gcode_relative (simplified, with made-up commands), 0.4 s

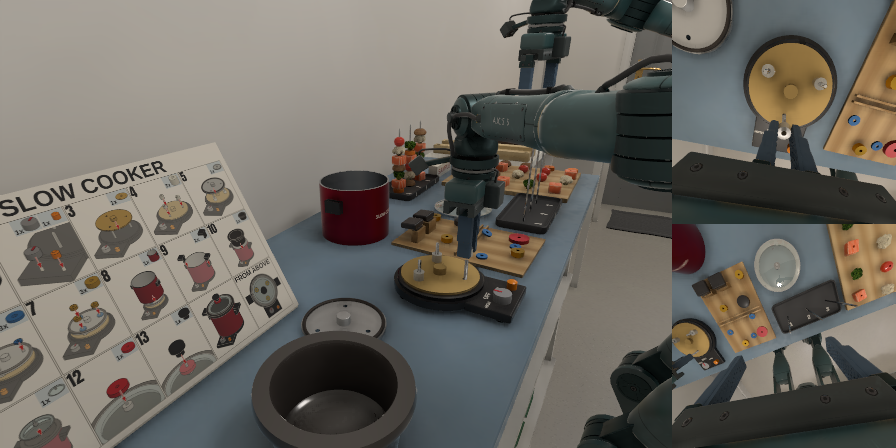R 416 27 286, 0 0 -100, 0 -100 0, 110. L 366 369 91, -1 0 -100, 17 -99 -1, 17. Base. Camera 73 949 399, 66 -64 -38, -71 -70 -4

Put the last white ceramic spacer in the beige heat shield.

T2 G91 G1 X0.0 Y-0.2 Z-21.2 A0.0 B0.0 C0.0 S0.0
